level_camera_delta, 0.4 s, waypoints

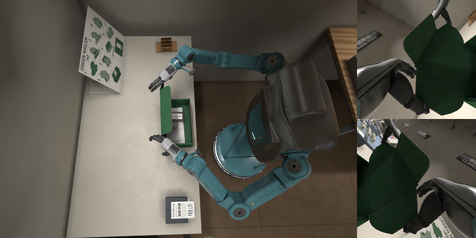R -83 1010 519, -56 79 -23, -49 -55 -68, 82, tips 8 -3 123, 21 94 125, 4 93 125. L -66 1010 205, -59 79 17, 56 55 -62, 81, tips 8 3 123, 21 -93 126, 4 -93 125. Base. Camera 1218, 3 95 32, 100 -3 0

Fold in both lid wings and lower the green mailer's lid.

R520506488485508478484t512506502i500500500m500500500 L519505516518491479493t512493502i500500500m500500500 B500500500
